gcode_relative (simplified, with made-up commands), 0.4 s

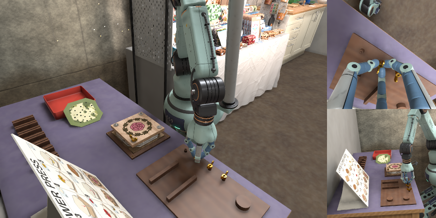R 249 340 30, 1 0 -100, -7 100 0, 9, tips 0 -15 146, 10 6 145, -10 7 145. Base. Camera 690 650 560, -56 -62 -54, -75 66 1

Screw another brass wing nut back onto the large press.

G91 G1 X0.0 Y-0.1 Z6.1 A0.0 B0.0 C0.0 S0.0
M100 (thumb) 0.0 -1.0 0.0
M100 (index) 2.0 1.0 1.0
M100 (middle) -2.0 1.0 1.0
